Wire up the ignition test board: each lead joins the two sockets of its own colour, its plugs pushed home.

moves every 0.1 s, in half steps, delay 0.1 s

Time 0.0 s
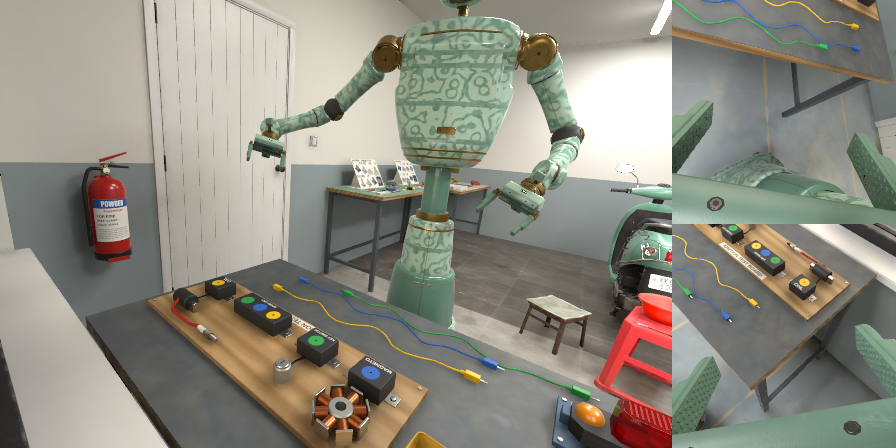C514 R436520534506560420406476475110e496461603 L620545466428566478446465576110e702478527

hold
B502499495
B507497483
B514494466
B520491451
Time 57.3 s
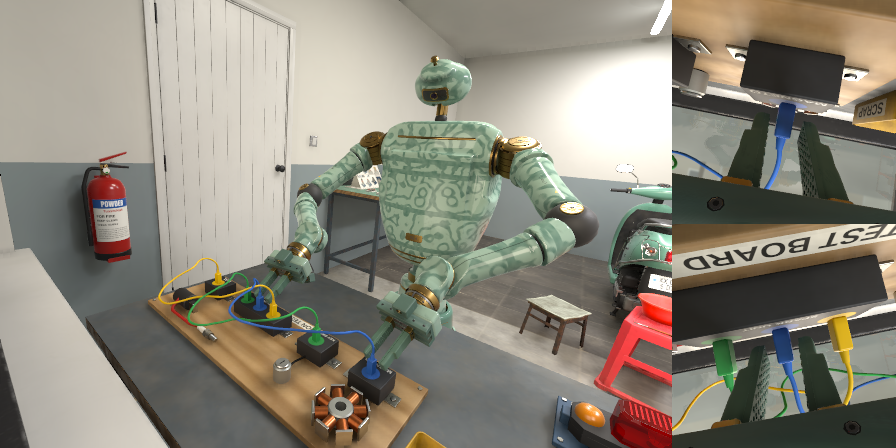C514 R463590414455550426586500448025e480546525 L524589364436549441568500427025e624531401

R539454566e479496559 L559454553e565478491
R540454568e480494558 L559454555
R540456568e485494554 L557454554
R541458565e489496550 L556456552
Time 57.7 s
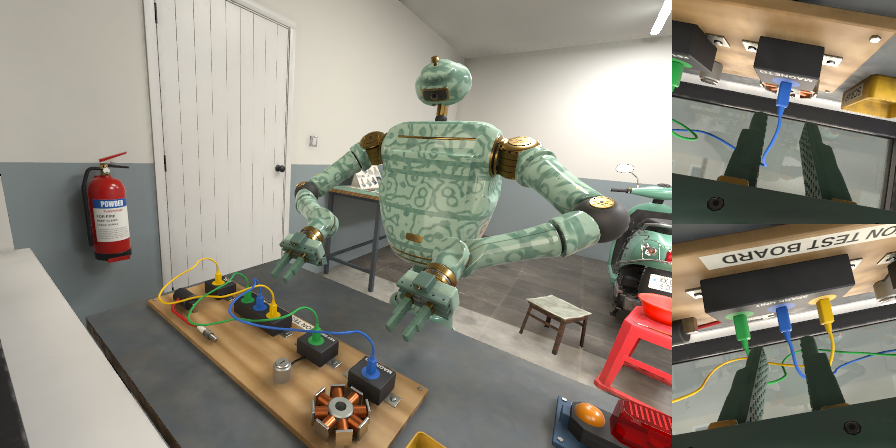C514 R471581427455550426586500448028e475545537 L535580374436549441568500427028e637527399

R534464554e493496539 L547464544
R525474539500500500503 L534474532500500500503
R512486521 L518486516
hold
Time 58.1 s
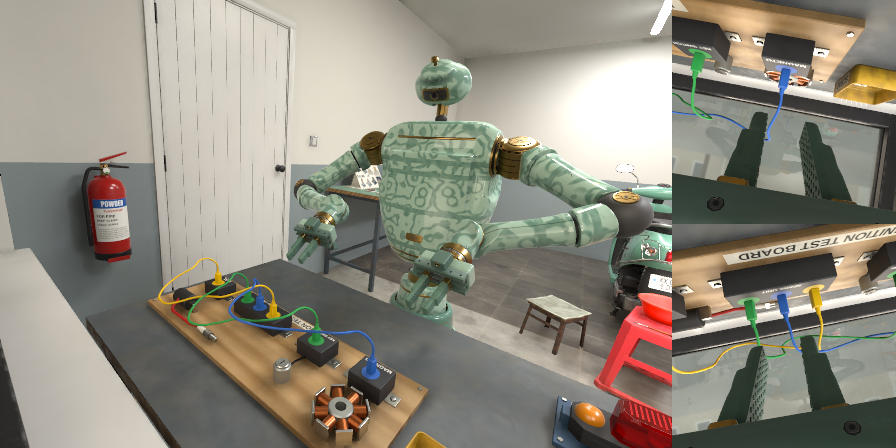C514 R478573438455550426586500449030e474544546 L545572383436549441568500427031e647524399

hold
hold
hold
hold
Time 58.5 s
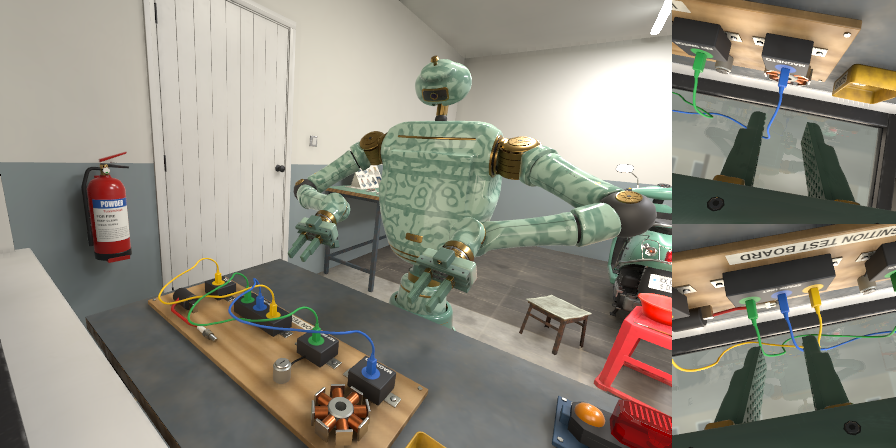C514 R479573439455550426586500448031e474544546 L546572384436549441568500427031e648523400

hold
hold
hold
hold
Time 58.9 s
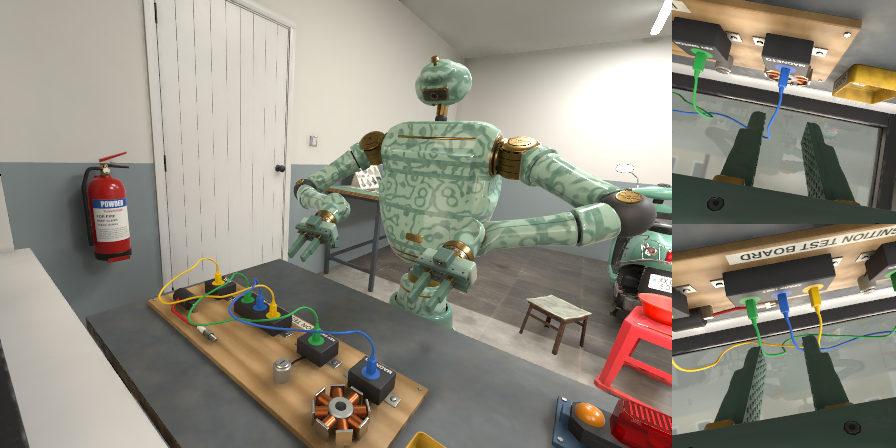C514 R479573439455550426586500448031e474544546 L546572384436549441568500427031e648523400

done
